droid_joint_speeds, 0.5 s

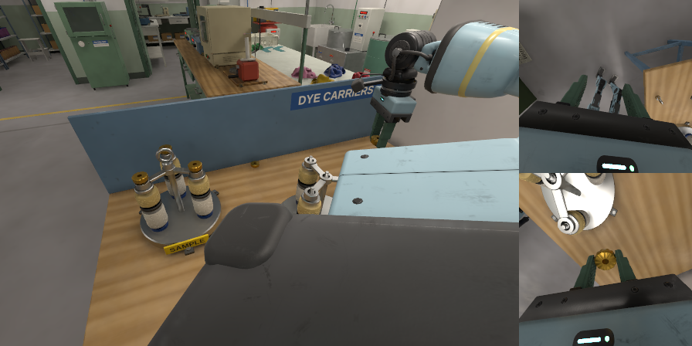R joints 91 141 -74 102 -74 90 -60, 57 -691 276, 0 0 -100, 41 -91 0, 35. L joints 126 56 -81 120 -73 104 -96, 398 253 317, 0 1 -100, 31 -95 -1, 64. Torso joints 449. Base. Head -66 38. Camera 124 -79 576, 32 -72 -61, -91 -41 0

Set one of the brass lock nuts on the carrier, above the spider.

[0.09, 0.13, 0.14, 0.51, 0.06, 0.08, -0.24, 0.99, 0.00, 0.00, 0.00, 0.00, 0.00, 0.00, 0.00, 0.42, 0.001, 0.000, 0.000, 0.000, 0.00, 0.00]
